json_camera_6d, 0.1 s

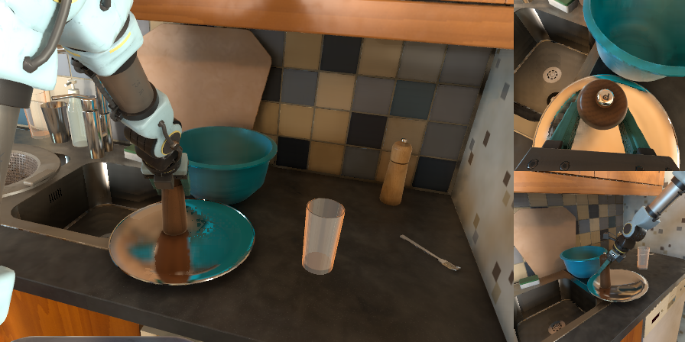R -179 41 819, -6 43 90, 100 2 6, 46. Camera 504, 5 -90 -44
{"arm": {"position": [-0.179, 0.041, 0.819], "rotation": [-0.010, -0.900, 0.435, 0.998, 0.019, 0.062], "gripper": 0.046}}

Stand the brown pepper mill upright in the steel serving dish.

{"arm": {"position": [-0.179, 0.045, 0.820], "rotation": [-0.010, -0.901, 0.435, 0.998, 0.019, 0.062], "gripper": 0.036}}
